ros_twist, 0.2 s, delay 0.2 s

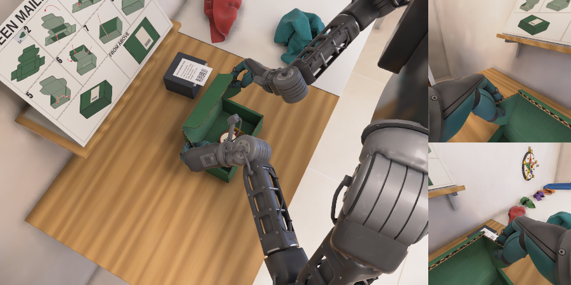R 452 -93 176, 58 34 -74, 52 -85 2, 0, tips 16 40 123, 24 55 126, 9 52 125, -11 43 55. L 458 146 173, 55 -37 -75, -56 -83 0, 0, tips 16 -39 124, 24 -53 126, 9 -51 125, -10 -43 55. Base. Camera 161 483 1138, 23 -36 -91, -88 -47 -4

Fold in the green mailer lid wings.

right_twist: {linear: {x: 0.002, y: 0.053, z: 0.001}, angular: {x: -0.01, y: -0.01, z: -0.06}}
right_gripper: {position: 0.000}
right_thumb: {thumb_x: 0.000, thumb_y: 0.000, thumb_z: 0.000}
right_index: {index_x: 0.000, index_y: 0.000, index_z: 0.000}
right_middle: {middle_x: 0.000, middle_y: 0.000, middle_z: 0.000}
right_ring: {ring_x: 0.000, ring_y: 0.000, ring_z: 0.000}
left_twist: {linear: {x: 0.001, y: -0.055, z: 0.001}, angular: {x: -0.01, y: 0.01, z: 0.05}}
left_gripper: {position: 0.000}
left_thumb: {thumb_x: 0.000, thumb_y: 0.000, thumb_z: 0.000}
left_index: {index_x: 0.000, index_y: 0.000, index_z: 0.000}
left_middle: {middle_x: 0.000, middle_y: 0.000, middle_z: 0.000}
left_ring: {ring_x: 0.000, ring_y: 0.000, ring_z: 0.000}
cmd_vel: {linear: {x: 0.000, y: 0.000}, angular: {z: 0.00}}
